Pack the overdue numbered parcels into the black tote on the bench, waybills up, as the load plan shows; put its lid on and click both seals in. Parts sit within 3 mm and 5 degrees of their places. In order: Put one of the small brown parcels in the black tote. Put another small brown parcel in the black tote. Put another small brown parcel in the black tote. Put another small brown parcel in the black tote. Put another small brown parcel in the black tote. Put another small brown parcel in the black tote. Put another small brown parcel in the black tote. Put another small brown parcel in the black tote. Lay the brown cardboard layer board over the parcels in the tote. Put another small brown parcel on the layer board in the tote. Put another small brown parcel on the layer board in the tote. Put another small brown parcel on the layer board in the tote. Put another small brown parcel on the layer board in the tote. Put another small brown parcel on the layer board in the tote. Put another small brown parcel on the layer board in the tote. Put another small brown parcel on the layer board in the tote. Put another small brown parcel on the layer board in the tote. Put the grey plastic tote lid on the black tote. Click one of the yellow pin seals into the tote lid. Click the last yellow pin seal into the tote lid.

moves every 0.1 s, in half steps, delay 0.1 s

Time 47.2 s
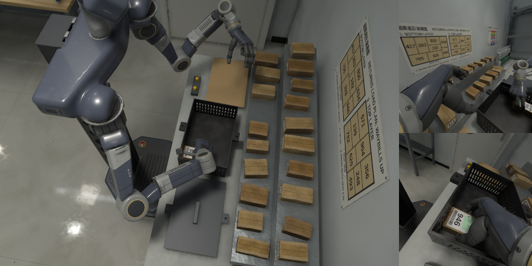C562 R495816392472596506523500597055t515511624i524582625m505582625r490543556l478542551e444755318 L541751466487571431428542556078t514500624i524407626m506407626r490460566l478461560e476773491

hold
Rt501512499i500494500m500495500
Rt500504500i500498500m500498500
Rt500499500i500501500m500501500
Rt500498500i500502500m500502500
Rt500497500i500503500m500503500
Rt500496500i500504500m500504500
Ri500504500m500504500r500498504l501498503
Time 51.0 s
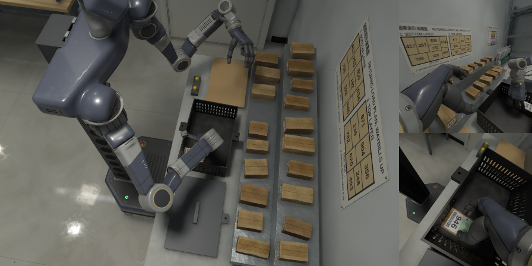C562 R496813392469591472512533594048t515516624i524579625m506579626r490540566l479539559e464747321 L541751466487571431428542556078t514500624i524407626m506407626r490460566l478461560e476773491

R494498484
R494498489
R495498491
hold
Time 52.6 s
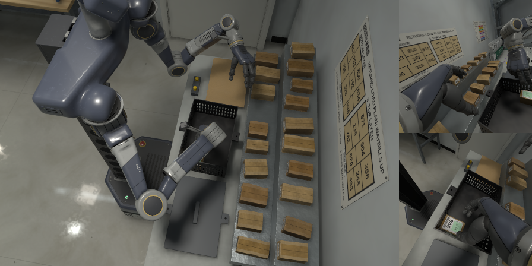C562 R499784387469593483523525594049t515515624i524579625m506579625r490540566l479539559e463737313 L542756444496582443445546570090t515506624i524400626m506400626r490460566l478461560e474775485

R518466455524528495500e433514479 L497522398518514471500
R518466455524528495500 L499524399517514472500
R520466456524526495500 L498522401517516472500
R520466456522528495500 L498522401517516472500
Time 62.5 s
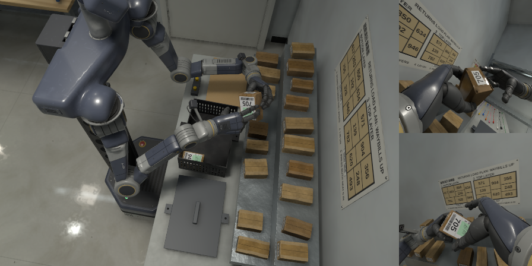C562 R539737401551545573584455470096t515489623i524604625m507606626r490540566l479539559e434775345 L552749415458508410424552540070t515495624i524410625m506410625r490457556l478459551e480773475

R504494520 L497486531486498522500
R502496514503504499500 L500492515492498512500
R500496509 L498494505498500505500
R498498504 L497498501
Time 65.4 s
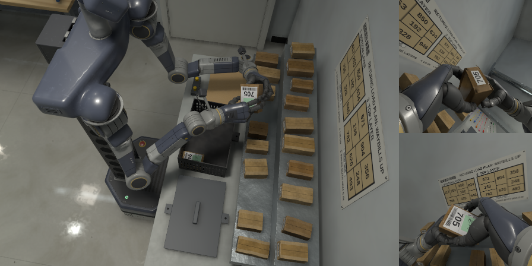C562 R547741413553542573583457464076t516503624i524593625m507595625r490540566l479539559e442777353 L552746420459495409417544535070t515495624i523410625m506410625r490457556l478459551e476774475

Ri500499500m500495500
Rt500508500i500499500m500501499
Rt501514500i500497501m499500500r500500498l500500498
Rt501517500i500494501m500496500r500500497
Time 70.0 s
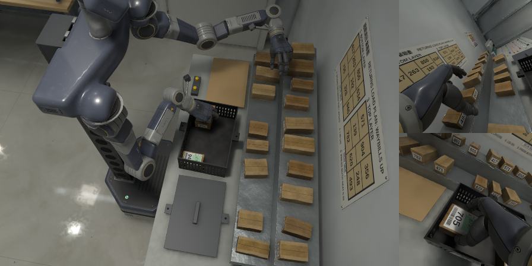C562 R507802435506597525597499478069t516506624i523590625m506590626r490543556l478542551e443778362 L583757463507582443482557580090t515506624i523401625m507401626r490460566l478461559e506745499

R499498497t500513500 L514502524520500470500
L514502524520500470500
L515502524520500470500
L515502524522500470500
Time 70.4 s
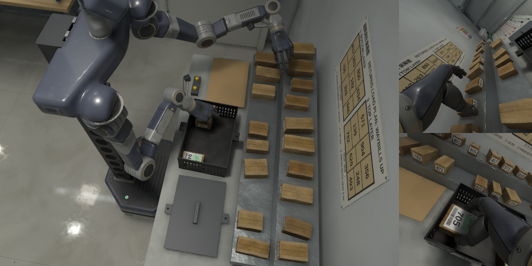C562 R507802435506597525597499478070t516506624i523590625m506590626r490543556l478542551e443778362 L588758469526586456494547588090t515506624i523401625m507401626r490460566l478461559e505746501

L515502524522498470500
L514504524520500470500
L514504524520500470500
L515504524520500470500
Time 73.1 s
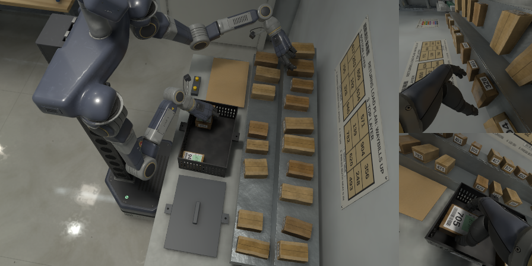C562 R507803436505597524598500479069t514506624i524590625m506590625r490543556l478542551e445778362 L605767487578562492511500599090t515506624i523401625m507401626r490460566l478461559e498752504

R496536498
R496536498t502517499
R498534499
R498534499e485504500
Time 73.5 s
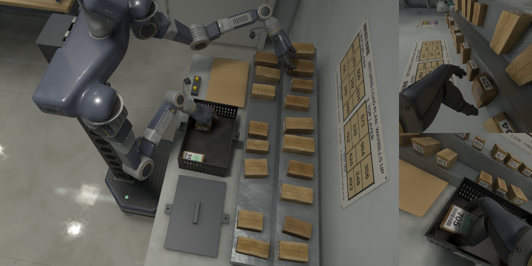C562 R507810436505597523598500479069t514506624i524590625m506590625r490543556l478542551e440778362 L605767487578562492511500599090t515506624i523401625m507401626r490460566l478461559e498752504

R499524497e489502500
R497514497e494500499
hold
Rt502516500
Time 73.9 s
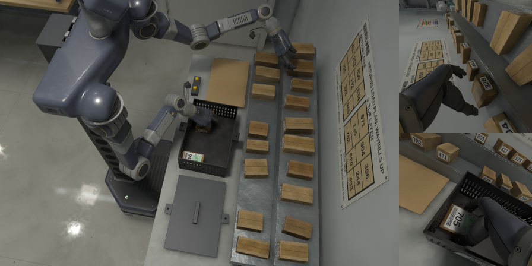C562 R507816436505597523598500479069t514506624i524590625m506590625r490543556l478542551e438779362 L605767487578562492511500599090t515506624i523401625m507401626r490460566l478461559e498752504

hold
hold
R498498499501502498500 L508520497
R500498500501504498500 L518542495499500502500
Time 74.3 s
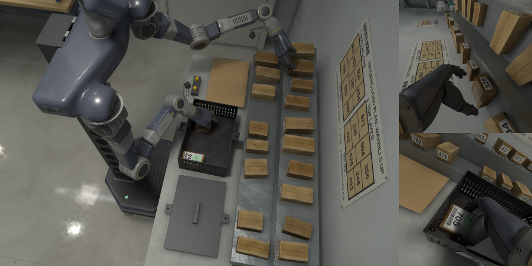C562 R507816436505597523598500479069t515506624i524590625m506590625r490543556l478542551e438779362 L605767487578562492511500599090t515506624i523401625m507401626r490460566l478461559e498752504

R500498500500504500500 L520546494
L518536495
R496498498 L510524498
L503512497
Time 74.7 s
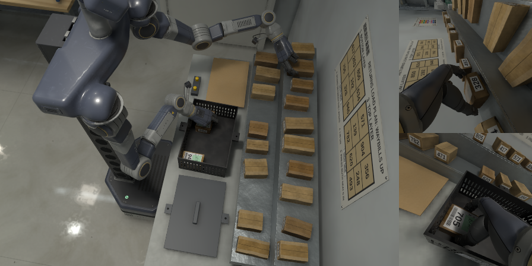C562 R507816436506597523597500477069t515506624i524590625m506590625r490543556l478542551e439779362 L610777486577563492511500599090t515506624i523401625m507401626r490460566l478461559e501750502

L499504497
L498502499
hold
hold
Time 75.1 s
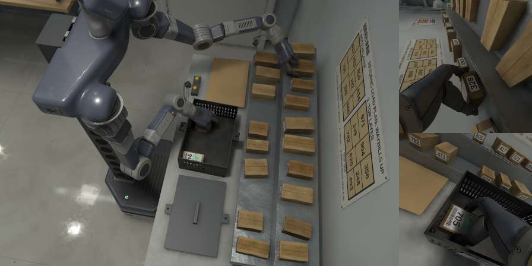C562 R507816436506597523597500477069t515506624i524590625m506590625r490543556l478542551e439779363 L610779486578563492511500599090t515506624i523401625m507401626r490460566l478461559e502749501

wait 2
Rt501508500i499496500m500497500 Lt500491500i500510500m500508500
Rt500501500i500499500m500499500 Lt500488500i500514500m500511500
Rt500499500i500501500m500502500 Lt500489500i500513500m500511500
Rt500498500i500503500m500503500 Lt500499500i500501500m500505500
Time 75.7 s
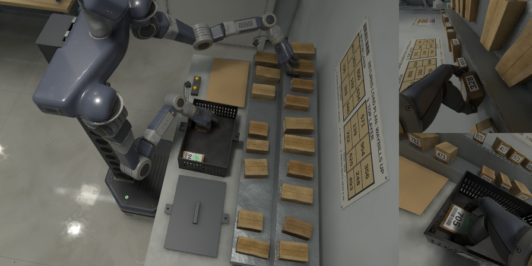C562 R507816436506597523597500477071t515505624i523590625m506591625r490543556l478542551e439779363 L611779486578563492511500599075t515498625i523410625m506408626r490460566l478461559e502749501

Rt500497500i500504500m500504500 Lt500497500i500502500m500500499
Rt500495500i500504500m500504500r500499502l500499501 Lt500491500i500505500m500502499r500500499l501500499
Rm500502500r500499504l500500503 Lt501484500i500508500m500505499r500500497l501500497
Ri500501500l500499504 Lt501483500i500509500m500507500
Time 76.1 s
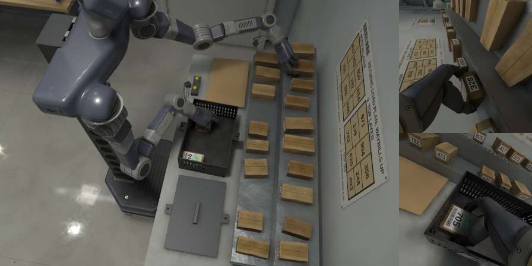C562 R507816436506597523597500477079t515501624i524595625m506595625r490542557l478542551e439779363 L610779486578563492511500599071t515498624i524411625m506411625r490460565l479461559e502749501

Rr500499506 Lt501483500i499510500m500508500r500500497l501500497
Rl501497504 Lr500500497l501499497
R499496497502498505500r500499505l501498503
R501492494505494518500r500500502l501499503 Lr500500497l500500498
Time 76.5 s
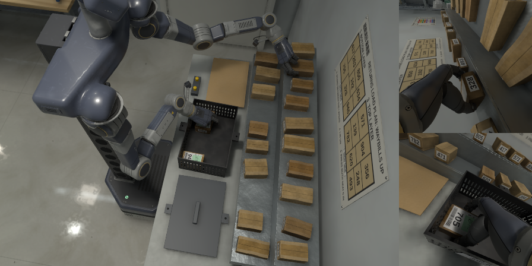C562 R507816436506597523597500477082t515498624i524596625m506595625r490541563l478540556e439779363 L610779486578563492511500599069t515496624i524412625m507412625r490460561l479461555e502749501

R503488493507492527500r500500502 Lr500499497l500500498
R505486494509490528500l500500502
R504486495509490528500
R505488494508492526500 Lr499499498l500499499
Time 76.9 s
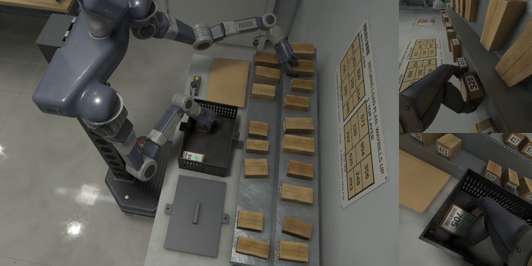C562 R508814436488595528597517483082t515498624i524596625m506595625r490541566l479539559e446777361 L611779486578563492511500599069t515496624i523412625m507412625r491460558l479460552e502749501

R504490495506494520500
R502494496503496512500
R499496497502498505500 Lr500498499l500499499
hold
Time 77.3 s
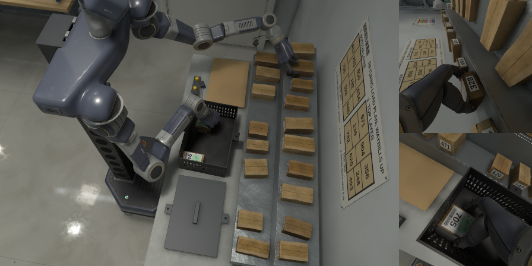C562 R508812435472591531594532488082t515498624i524596625m506595625r490541566l478539560e453775359 L611779486578563492511500599069t515496624i523412625m507412625r490459556l479459551e502749501

hold
hold
Rt500505500i500494500m500495500
hold
Rt500505500i500494500m500495500
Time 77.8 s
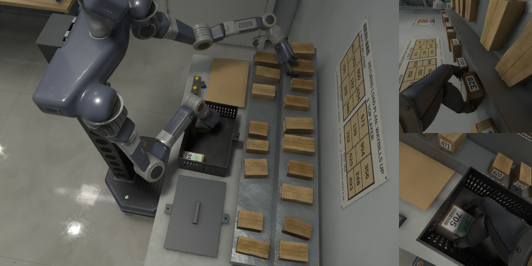C562 R508811435472591531594533489080t515499624i524594625m506594625r490541566l478539560e453775359 L610779486578563492511500599069t515496624i523412625m507412625r490457556l478459551e502749501

Rt500505500i500499500m500495500
Rt500501500i500498500m500499500
Rt500505501i500496501m500498500r500500499l501500499
Rt500511500i500492500m500495499r500500497l501500497
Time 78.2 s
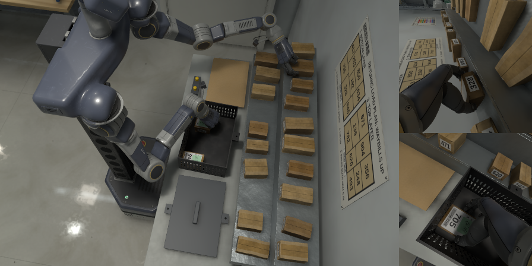C562 R508811435472591531594533489069t515505624i524590625m506589625r490541566l478539560e453775359 L611779486578563492511500599069t515496624i523412625m507412625r490457556l478459551e502749501

Rt500515499i500491500m500493499
Rr500500497l501501497
Rt500493500i500503500m500501501r500500502l500500502
Ri500505500m500503501r500500502l500500502
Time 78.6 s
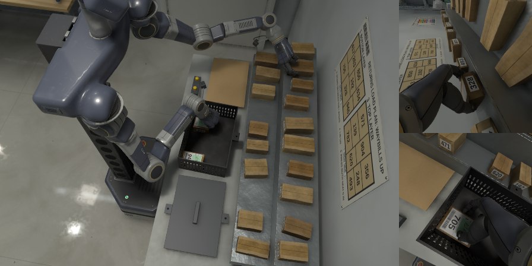C562 R508811435472591531594533489049t515518624i524582625m506583624r490540563l479539557e453775359 L611779486578563492511500599069t515496624i523412625m507412625r490457556l478459551e502749501

hold
Ri500501500r500500501l500500501
hold
hold
hold
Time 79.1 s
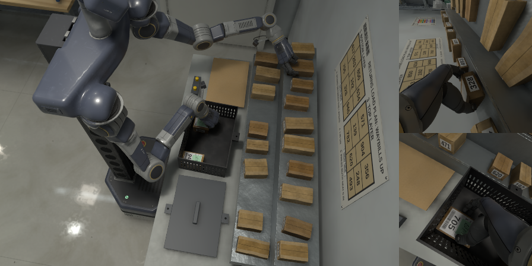C562 R508811435472591531594533489063t515508625i524586625m506586625r490540566l479539559e453775359 L611779486578563492511500599069t515496624i523412625m507412625r490457556l478459551e502749501

R496500500
R490502502
R486504502
R484504502500502500500
R483502503
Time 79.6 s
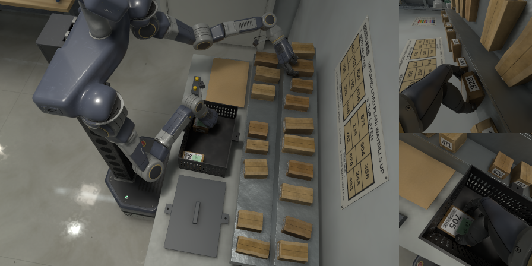C562 R507812435472591531594533488064t515508625i524586625m506586625r490540566l479539559e451775359 L611779486578563492511500599069t515496624i523412625m507412625r490457556l478459551e502749501

R486500502
R491500500 Lt500483499i500509500
hold
Ri500499500
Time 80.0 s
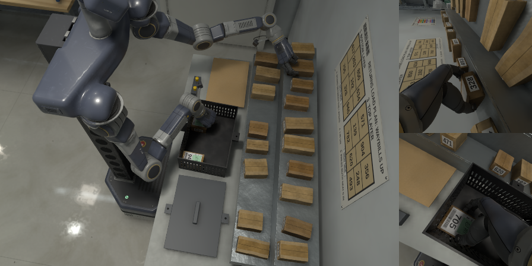C562 R505812436472591531594533488064t515508625i524586625m506587625r490540566l479539559e450776360 L611779486578563492510500599069t515496624i524412625m507412625r490457556l478459551e502749501

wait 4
R496500500
hold
hold
R496500498m500499500
hold
Rm500499499 L496496498
R503494497 L495482498
R509482495i499499501 L492464499
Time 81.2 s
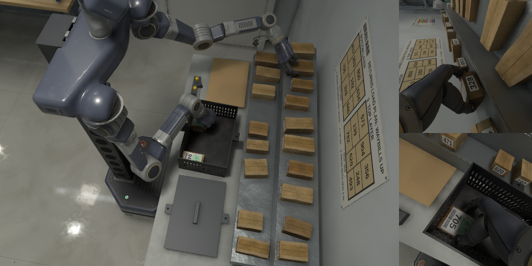C562 R504812436472591531594533488064t515508625i524586625m506586625r490540566l479539559e449776360 L610779486578563492511500599069t515496624i524412625m507412625r490457556l478459551e502749501

R508446493e535486491 L478444495497498503500
R503412488i500501500m500500501e549480489 L464432486493494506500
R502402486503500497500m500501501e548480491 L459436475487490510500
R505412485505498498500 L461452469483488514500
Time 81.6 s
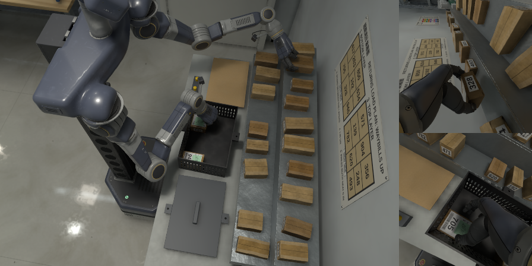C562 R506802435472591531594533488063t515508625i523586626m506586625r490540566l479539559e456774359 L607769485576564492508503600069t515496624i524412625m507412625r490457556l478459551e500751502

R502448490 L476474476489492510500
R500482496501500498500i500499500
L497498497
R498500499500500500500 L496498498498500499500
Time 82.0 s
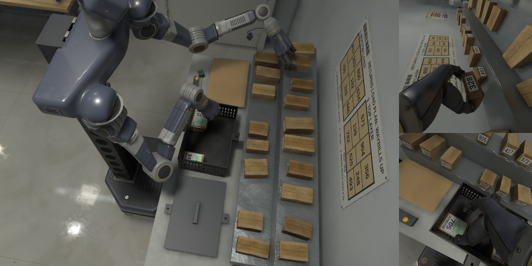C562 R507790433473590533594532489064t515508625i524586626m506586625r490540566l479539559e461771358 L601763481572569491502511599069t515496624i524412625m507412625r490457556l478459551e497754502

L496496498
R499498497t500495500i500505500m500504500 L496496498
R503488493505500498500t500487500i500513500m500513500 L490492489496496505500
R508476488509500495500t500482499i500518499m500519500 L480486480490492509500
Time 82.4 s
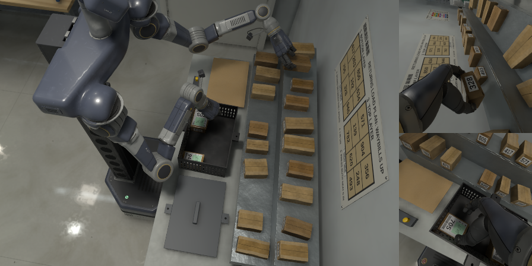C562 R507790433473590533594532489065t515507625i524587626m506587626r490540566l479539559e461771358 L601763481572568490502512599069t515496624i524412625m507412625r490457556l478459551e497755502

R511470485512500492500 L478484477487492510500t501484500
R512468483512500492500i500506499 L477482474484490511500
R519464478518498488500t500498499 L469478466481486513500
R527460473527498484500 L462474459477484518500
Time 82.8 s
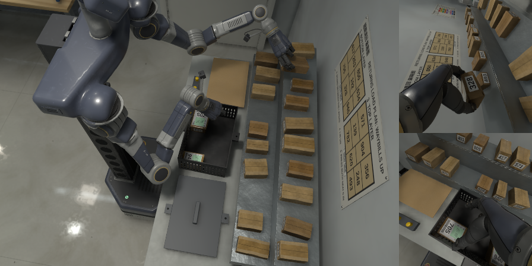C562 R510784431477589540595528491096t515489624i524605625m506606626r490540566l479539559e459772356 L597760476568573488494521598069t515496624i524412625m507412625r490457556l478459551e495757500

R530458467531498481500 L460472453476482520500e483518490
R531458466531498481500 L458470453475482522500
R532460468529498480500 L459470455475482522500
R531460470529498480500 L461472454475482522500
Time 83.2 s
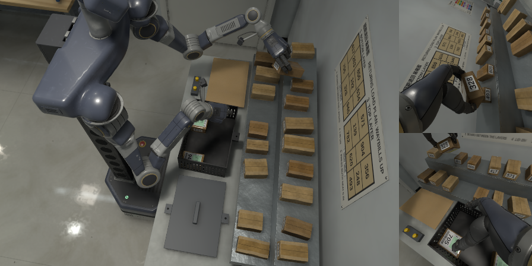C562 R518775425487580558599517498096t515488623i524605625m506606626r490540566l479539559e449775354 L589755466559579483477536590069t515496624i524412625m507412626r490457556l478459551e491762498

R531460470531498481500 L461472454474482519500
R532460468531500481500 L459472455474482519500
R532460468531500481500 L459472455475482522500
R532460468531498481500 L459472455475482522500
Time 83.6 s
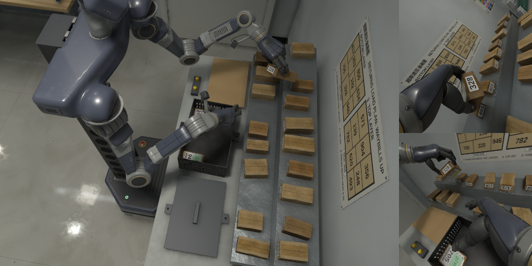C562 R525765419497567575600503501096t515488623i524605625m506606626r490540566l479539559e441777355 L580749456549583474459548578069t515496624i524412625m507412626r490457556l478459551e487766493

R531462470530498483500 L459474455475482522500
R531462470530498483500 L459474455473482521500
R533460471531498481500 L459472455473482521500
R533460471531498481500 L459472455475482522500
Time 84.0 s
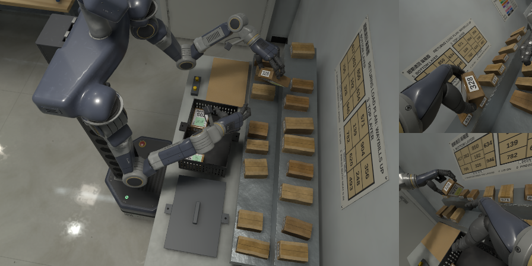C562 R533756413504548588599489502096t515488623i524605625m506606626r490540566l479539559e440777355 L571744446540585464441553561069t515496624i524412625m507412626r490457556l478459551e484769489

R533460471531498481500 L459474455476482520500
R533462471531498481500 L459474455476482520500
R532462473531498481500 L458474457475482522500
R532460473531498481500 L458474457473482521500
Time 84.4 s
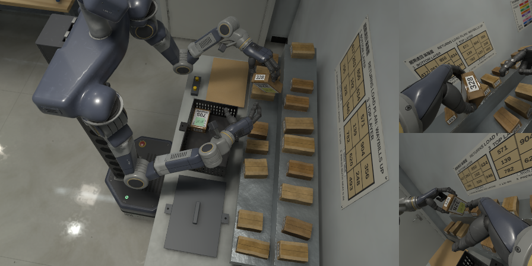C562 R541747407507526596597474499096t515488623i524605625m506606626r490540566l479539559e443776353 L563738436532582453426553541069t515496624i524412625m507412625r490457556l478459551e482771484

R532460473531500481500 L458474457473480521500
R528462476530500483500 L458474457475482522500
R517476486518500488500 L460476458476484520500
R504490495506500496500 L464478462478484519500
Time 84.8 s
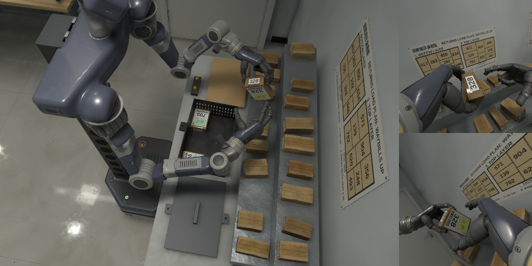C562 R549738401509503600592462493096t515488623i524605625m506606626r490540566l479539559e448775353 L554733426527577442413546520069t515496624i524412625m507412625r490457556l478459551e481772479

R497498501e501498492 L476484476486490511500
L487492490493496506500
L495498498
hold
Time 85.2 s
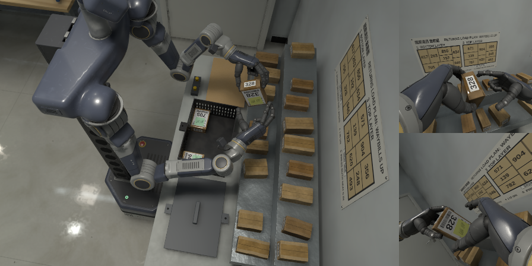C562 R550737400509500600592461492096t515488623i524605625m506606626r490540566l479539559e449774352 L549730420525572436408539508069t515496624i524412625m507412625r490457556l478459551e481772476

L497498501
hold
Lt502483500i498509500
hold
hold
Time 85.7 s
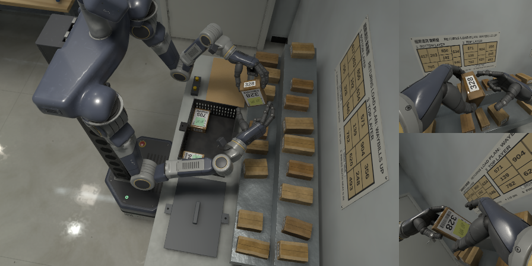C562 R550737401509500600592461492096t515488623i524605625m506606626r490540566l479539559e449774352 L549729420525572435408539508069t515496624i523412625m507412625r490457556l478459551e481772476

R497498503 L498500504
hold
hold
hold
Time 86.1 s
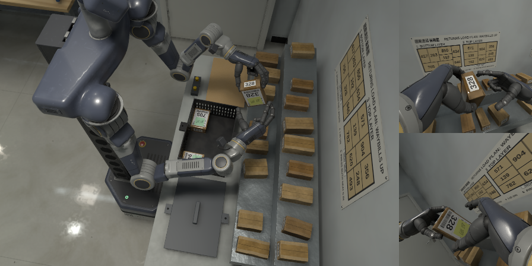C562 R550737401509500600592461492096t515488623i524605625m506606626r490540566l479539559e449775352 L549730420525572435408539508069t516496624i523412625m506412625r490457556l478459551e481772476

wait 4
Lt500483500i500509500
hold
R500500515500498500500 Lt500484500m500506499
R502500540499498502500
R502498554498498504500 Lt501485500
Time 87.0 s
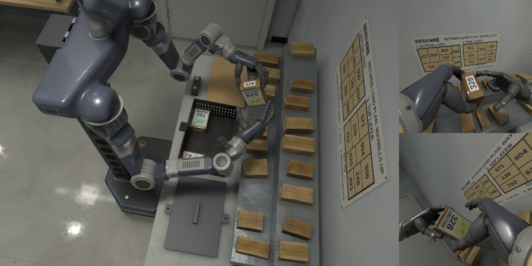C562 R550737403508500600592461493096t515488623i524605625m506606626r490540566l479539559e449774352 L549730420525572435408539508069t515496624i523412625m506412625r490457556l478459551e481772476

R500498548 Lt501486500i500508500
R500498530
R499498517 Lm500505500
R499498508
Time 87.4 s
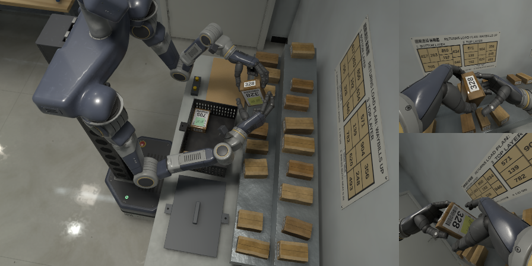C562 R551737412507501600592462494096t515488623i524605625m506606626r490540566l479539559e451774353 L549730420525572435408539508069t515496624i524412625m507412625r490457556l478459551e481772476

hold
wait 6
Rt500508502i500497501m500497500
Rt500517502i500488501m500489500
Rt500516501m500489500
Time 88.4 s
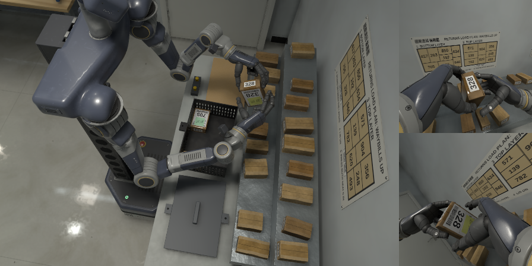C562 R551737412507501600592462494096t515490623i524604625m506605626r490540566l479539559e451774354 L549730420525572435408539508069t515496624i524412625m507412625r490457556l478459551e481772476

Rt500511500i500490500m500489500
Rt500501500i500491500m500488500
R498498499t500503500i500502500m500501500
Rt500508500i500502500m500502500r500500499l500500499
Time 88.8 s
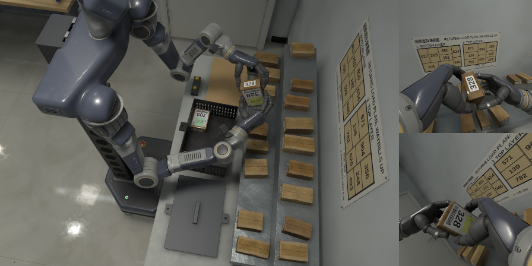C562 R551737412507501600592462494072t515503624i524590626m506591626r490540566l479539559e451774354 L549730420525572435408539508069t515496624i524412625m507412626r490457556l478459551e481772476

Rt500514500i500501500m500501500r500500497l501500497
Rt500513500i500496500m500497500
Rt500513500i500495500m500495500r500500497l501501497 L496498500500500500500
Rr500500497l501501497
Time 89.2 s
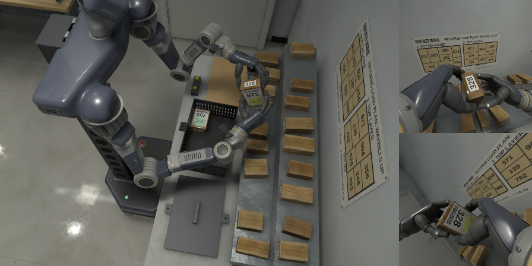C562 R551737413507501600592462494070t515507625i524592626m506592626r490540563l479539557e451774354 L549730420525572435408539508069t515496624i524412625m507411626r490457556l478459551e481772476

hold
Rr500500497l500500498
Rl500500498 Lt502490500i499507500m500505499
Rr500501497 Lt501496500i500503500m500502500
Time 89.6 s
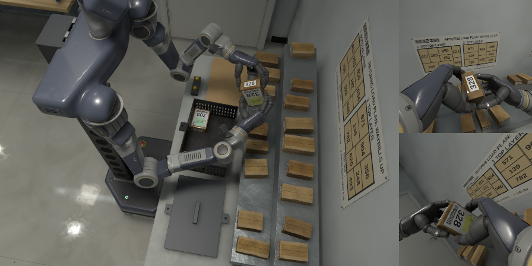C562 R551737413507501600592462494070t515506625i524591626m506592626r490540560l479540554e451774354 L549729420525572435408539508069t515496624i524412625m507411626r490457556l478459551e481772476

Lt500501500i500499500m500499500
Rr500501498l500501499 Lt500502500i500498500m500498500
Lt500503500i500497500m500497500
Lt500504500i500496500m500496500
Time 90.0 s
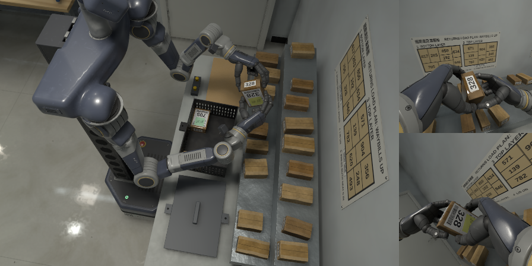C562 R551737412507501600592462494070t514507625i524591626m507592626r490541557l479540552e451774354 L549730420525572435408539508073t515498624i524409625m507409625r490457556l478459551e481772476

Rt502512499r499501499l500501499 Lt500507500i500492500m500493500r500501502l501502502
Lt500505500i500494500m500495500r500502506l500502505
Lr500501504
Lr500501503
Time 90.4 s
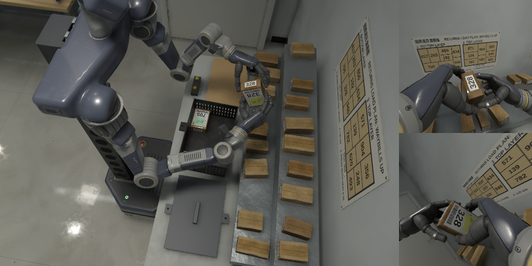C562 R551737412507501600592462493070t515507624i524592626m507592626r490542556l478542551e451774354 L549729420525572435408539508087t515504624i524402625m507402626r490459560l478461554e481772476

L499498502r500502504l501500502
L497494521
L496486544l500500502
R496498498 L494480563r500500502l500500502
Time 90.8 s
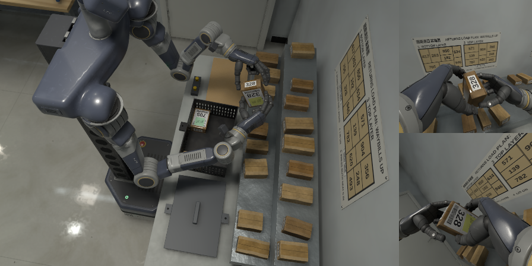C562 R551737412507501600592462494070t515507624i524592626m506592626r490542556l478542551e451774354 L549729423525572435408539508087t515504624i524402625m507402626r490461564l479461557e481772477

R495500496 L496478573
R483510494488504503500t502511500i499494500r500501499 L507490549509508495500r500499501l500500502
R469522497474508508500 L520504513518516488500r500499501
R460528495468508512500 L529516489522520486500i500501500
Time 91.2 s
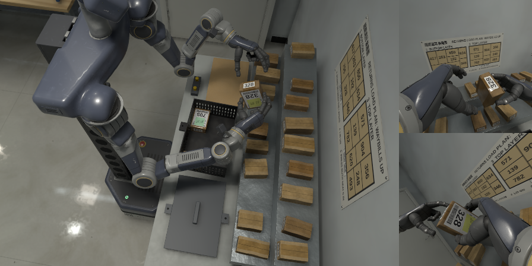C562 R549739412509507599593464494070t515507624i523592625m506592626r490543556l478542551e449775353 L550726435525574438410541513087t515504624i524402625m507402626r490460566l478461559e483771481

R460530495468508512500 L531520479523522484500l501500500
R460530497468510512500e470506500 L532522477524522485500
R461530500466510511500 L532520477524522485500
R461530500466508511500 L532520477523522484500
